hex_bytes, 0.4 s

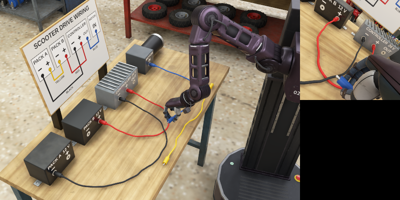R 85 1018 979, -5 99 -9, -83 1 56, 12, tips 13 28 103, 20 53 105, 5 52 104, -8 34 49, -18 33 45. Base. Camera 1072, 0 68 73, 100 0 0

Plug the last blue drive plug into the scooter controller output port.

621A8C6CE836942D4DFFF8008008007FE7ED8028008008007FA80C7F77FD80E7EE800800800
